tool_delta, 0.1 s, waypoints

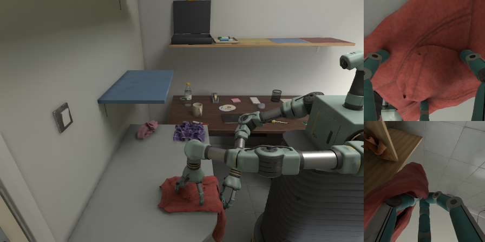R 218 907 745, -31 74 -59, 91 6 -41, 0, tips 0 -9 147, 2 8 145, -6 4 148. L 38 746 691, -2 100 0, -100 -2 5, 131, tips 0 74 147, 63 -37 147, -63 -36 147. Base. Camera 1543, -1 48 88, 100 2 0

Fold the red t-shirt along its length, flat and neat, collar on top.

R502499503499500500530t500526483i477480478m531482471 L500501502500500500497t500500500i499500499m501503501 B500500500
